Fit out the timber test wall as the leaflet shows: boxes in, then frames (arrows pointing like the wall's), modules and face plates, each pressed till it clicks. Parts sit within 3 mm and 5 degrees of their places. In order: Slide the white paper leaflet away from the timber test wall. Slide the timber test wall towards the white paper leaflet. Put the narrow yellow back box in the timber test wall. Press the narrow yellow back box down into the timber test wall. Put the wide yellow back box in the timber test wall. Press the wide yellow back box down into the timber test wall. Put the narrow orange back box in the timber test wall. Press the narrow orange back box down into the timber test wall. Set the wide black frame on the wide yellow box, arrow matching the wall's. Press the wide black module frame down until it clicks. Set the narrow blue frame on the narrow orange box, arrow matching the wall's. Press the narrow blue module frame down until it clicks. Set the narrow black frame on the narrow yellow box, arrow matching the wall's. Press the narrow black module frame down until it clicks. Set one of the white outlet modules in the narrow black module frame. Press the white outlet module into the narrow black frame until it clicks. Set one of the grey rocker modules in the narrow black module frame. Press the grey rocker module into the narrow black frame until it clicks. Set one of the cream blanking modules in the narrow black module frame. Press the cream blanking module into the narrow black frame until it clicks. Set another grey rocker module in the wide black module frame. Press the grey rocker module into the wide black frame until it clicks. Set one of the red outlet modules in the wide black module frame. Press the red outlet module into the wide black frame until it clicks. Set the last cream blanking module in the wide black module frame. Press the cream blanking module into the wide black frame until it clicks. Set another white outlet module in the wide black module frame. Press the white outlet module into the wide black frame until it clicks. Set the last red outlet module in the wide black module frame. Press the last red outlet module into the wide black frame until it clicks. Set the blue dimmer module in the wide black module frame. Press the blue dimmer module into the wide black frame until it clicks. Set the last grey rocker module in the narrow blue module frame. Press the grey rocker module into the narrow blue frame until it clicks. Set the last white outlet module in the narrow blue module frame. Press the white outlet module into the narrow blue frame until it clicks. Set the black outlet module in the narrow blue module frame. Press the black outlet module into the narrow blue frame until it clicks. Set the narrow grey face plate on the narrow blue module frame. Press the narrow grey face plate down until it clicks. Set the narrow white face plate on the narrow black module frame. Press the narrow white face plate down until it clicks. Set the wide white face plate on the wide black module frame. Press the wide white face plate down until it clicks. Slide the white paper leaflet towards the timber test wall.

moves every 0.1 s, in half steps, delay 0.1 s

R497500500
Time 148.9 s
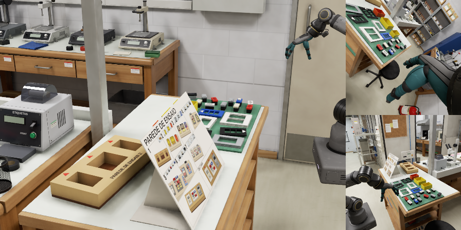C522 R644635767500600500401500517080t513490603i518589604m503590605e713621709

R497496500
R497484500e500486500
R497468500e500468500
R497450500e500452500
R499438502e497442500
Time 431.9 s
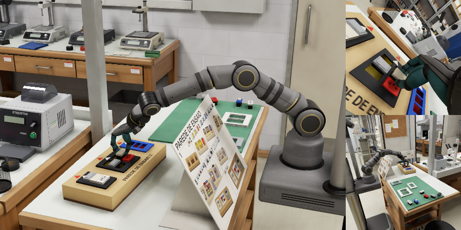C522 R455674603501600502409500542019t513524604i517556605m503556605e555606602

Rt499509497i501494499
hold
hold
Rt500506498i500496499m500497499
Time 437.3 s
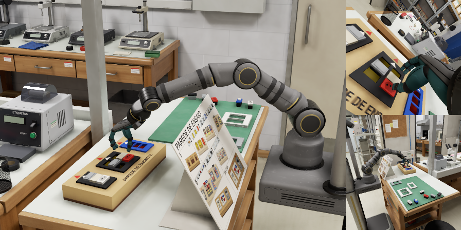C522 R454670603500600500409500542037t513514604i518564605m504564605e556605603

hold
B500499500
B500494500
B500483500
B500469500
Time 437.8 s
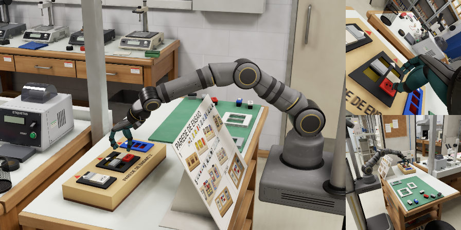C522 R455670604500600500409500542036t513515604i518564605m504564605e556605603

B500457500
B500447500
B501439500
B501432500
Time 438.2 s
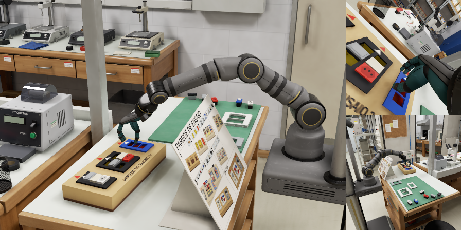C522 R461670621500600500409500542036t513515604i518564605m504564605e561604618

B500429499
B500429499
B500432500
B501437500
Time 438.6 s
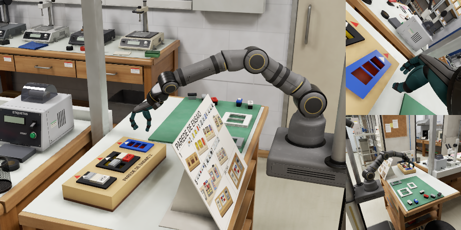C522 R470669648500600500409500542036t513515604i518564605m504564605e570604644

B500444500
R500498500 B500454500
B500465500
B500479500
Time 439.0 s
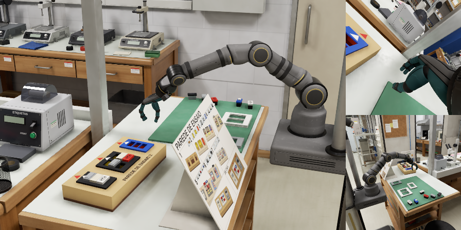C522 R477669669500600500409500542036t513515604i518564605m504564605e578605668

hold
hold
hold
hold
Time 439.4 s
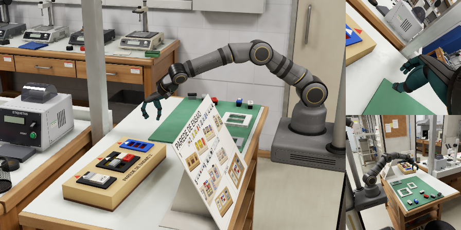C522 R478670670500600500409500542036t513515604i518564605m504564605e579605670

hold
hold
hold
R513500519500494500500
R529502537500486500500
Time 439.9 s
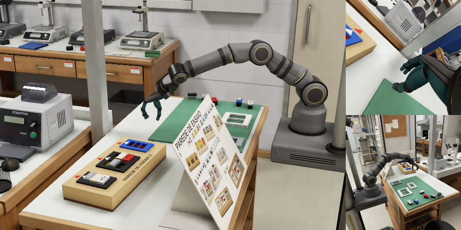C522 R478669671500600500409500542036t513515604i518564605m504564605e579605670

R554506570500470500500
R575510595498454499500
R591514613498438499500
R597514621498426499500
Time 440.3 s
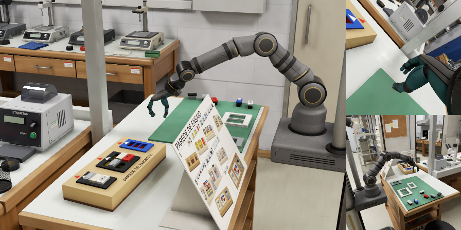C522 R488671683501600500402501521036t513515604i518564605m504564605e588596681

R597514621500418500500
R594510618500414500500
R590508615499412502500
R588504613499410502500e576578645
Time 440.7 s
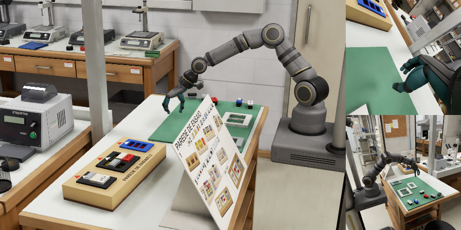C522 R504674702501600501403501476036t513515604i518564605m504564605e601598706

R585506614496410502500
R587508615497410500500
R590510617497412500500
R594512618498412499500
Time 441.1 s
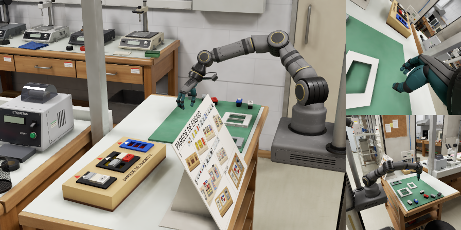C522 R516675717500600501422500437036t513515604i518564605m504564605e609608721

R596514623498416499500
R597516621498420499500
R588514611498434499500
R575514592500450497500
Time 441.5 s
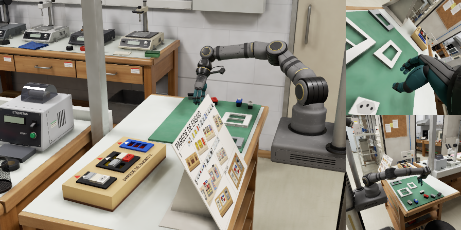C522 R531677736499600500459500409036t513515604i518564605m504564605e610620727

R555510566500466497500
R539510544500480497500
R524508527500488497500
R514506517501494498500
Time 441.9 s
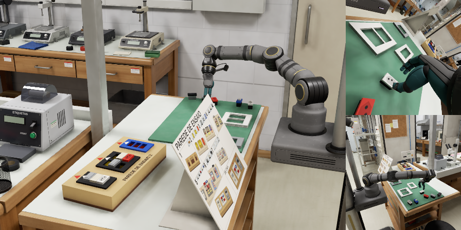C522 R541679748499600499477499403036t513515604i518564605m504564605e607627728

R506504508501496498500
R503502505
hold
hold
